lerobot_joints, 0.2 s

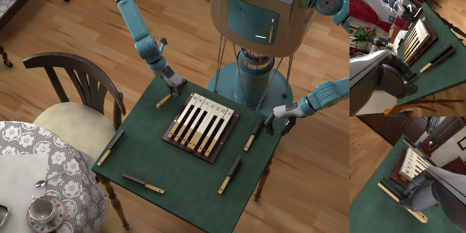R joints 90 52 -103 104 101 -39 -35, 465 -156 846, 0 0 -100, 21 98 0, 7, tips 15 34 125, 21 57 125, 4 56 124. L joints 36 70 -33 120 81 -47 -42, 482 267 919, 40 2 -91, -31 94 -11, 22, tips 15 -28 124, 21 -66 125, 5 -65 125. Torso joints 271. Base. Camera 1291 390 2406, -41 -27 -87, -49 87 -4
{"right_j1.pos": 90.4, "right_j2.pos": 51.5, "right_j3.pos": -103.3, "right_j4.pos": 104.1, "right_j5.pos": 100.7, "right_j6.pos": -39.3, "right_j7.pos": -35.4, "right_grip.pos": 8, "right_thumb_x.pos": 15.3, "right_thumb_y.pos": 34.1, "right_thumb_z.pos": 124.6, "right_index_x.pos": 21.1, "right_index_y.pos": 56.9, "right_index_z.pos": 125.1, "right_middle_x.pos": 4.0, "right_middle_y.pos": 56.1, "right_middle_z.pos": 124.0, "left_j1.pos": 35.5, "left_j2.pos": 70.2, "left_j3.pos": -32.5, "left_j4.pos": 119.9, "left_j5.pos": 80.6, "left_j6.pos": -46.9, "left_j7.pos": -42.2, "left_grip.pos": 23, "left_thumb_x.pos": 15.4, "left_thumb_y.pos": -28.3, "left_thumb_z.pos": 123.8, "left_index_x.pos": 21.0, "left_index_y.pos": -65.7, "left_index_z.pos": 124.9, "left_middle_x.pos": 4.6, "left_middle_y.pos": -64.9, "left_middle_z.pos": 125.1, "t1.pos": 271.0, "forward.pos": 0.0, "left.pos": 0.0, "turn_left.pos": 0.0}

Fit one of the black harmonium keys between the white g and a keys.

{"right_j1.pos": 96.3, "right_j2.pos": 50.2, "right_j3.pos": -103.1, "right_j4.pos": 104.2, "right_j5.pos": 105.6, "right_j6.pos": -43.5, "right_j7.pos": -35.4, "right_grip.pos": 0, "right_thumb_x.pos": 15.9, "right_thumb_y.pos": 46.7, "right_thumb_z.pos": 120.5, "right_index_x.pos": 20.4, "right_index_y.pos": 49.6, "right_index_z.pos": 122.1, "right_middle_x.pos": 4.4, "right_middle_y.pos": 49.9, "right_middle_z.pos": 120.8, "left_j1.pos": 35.7, "left_j2.pos": 70.3, "left_j3.pos": -32.4, "left_j4.pos": 120.0, "left_j5.pos": 80.7, "left_j6.pos": -47.0, "left_j7.pos": -42.1, "left_grip.pos": 23, "left_thumb_x.pos": 15.1, "left_thumb_y.pos": -28.0, "left_thumb_z.pos": 123.6, "left_index_x.pos": 21.0, "left_index_y.pos": -65.8, "left_index_z.pos": 124.9, "left_middle_x.pos": 4.6, "left_middle_y.pos": -65.0, "left_middle_z.pos": 125.1, "t1.pos": 269.9, "forward.pos": 0.0, "left.pos": 0.0, "turn_left.pos": 0.0}
